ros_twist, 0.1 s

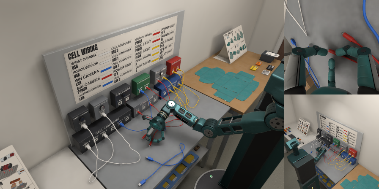R 360 -495 26, 56 3 -83, -83 -5 -56, 25, tips 0 -21 136, 18 10 136, -18 10 136. Base. Camera 965 3 976, -58 -55 -61, -69 72 1

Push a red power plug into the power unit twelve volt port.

twist: {linear: {x: 0.028, y: 0.000, z: -0.057}, angular: {x: 0.00, y: 0.00, z: 0.00}}
gripper: {position: 0.025}
thumb: {thumb_x: 0.000, thumb_y: 0.000, thumb_z: 0.000}
index: {index_x: 0.000, index_y: 0.000, index_z: 0.000}
middle: {middle_x: 0.000, middle_y: 0.000, middle_z: 0.000}
cmd_vel: {linear: {x: 0.000, y: 0.000}, angular: {z: 0.00}}
